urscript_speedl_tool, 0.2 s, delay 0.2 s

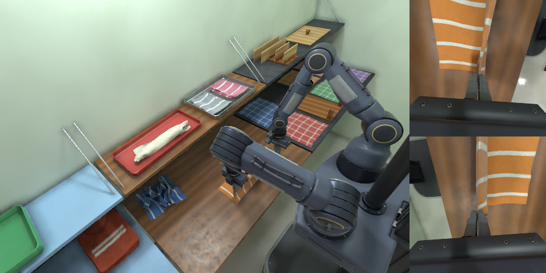R 293 922 813, 5 100 -5, -72 6 69, 2. L 55 922 609, 5 100 -4, 72 -6 -69, 2. Base. Camera 1013, -7 69 73, 100 10 0

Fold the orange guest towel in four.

speedl(in_tool([0.005, 0.071, 0.010, 0.18, 0.00, 0.00]), a=5) # right
rq_move(254) # right
speedl(in_tool([-0.001, -0.047, 0.012, -0.20, -0.02, 0.00]), a=5) # left
rq_move(255) # left
set_base([0.000, 0.000, 0.00])
